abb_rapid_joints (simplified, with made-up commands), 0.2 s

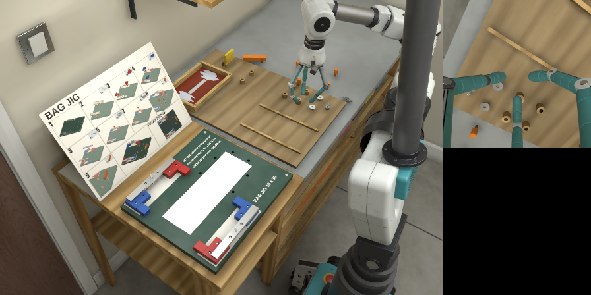R joints 101 86 -72 123 -81 104 -139, 395 -347 89, 1 1 -100, 100 -4 1, 39, tips 0 -26 199, 23 13 200, -22 13 199. Torso joints 195. Base. Camera 56 705 1004, 36 -57 -73, -85 -53 -1
MoveAbsJ [101.4,85.7,-72.2,122.7,-80.7,103.9,-139.4], v10, fine, tool0;
g_MoveTo 38.7;
Set_thumb [0.0,-25.7,199.4];
Set_index [22.6,12.9,199.8];
Set_middle [-22.1,13.0,199.4];
Set_torso [194.8];
Set_base [0.0,0.0,0.0];

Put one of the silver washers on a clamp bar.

MoveAbsJ [99.6,93.3,-72.2,123.1,-81.9,102.8,-147.4], v300, fine, tool0;
g_MoveTo 38.5;
Set_index [22.5,12.9,199.8];
Set_middle [-21.7,13.5,199.3];
Set_base [0.1,0.0,0.0];
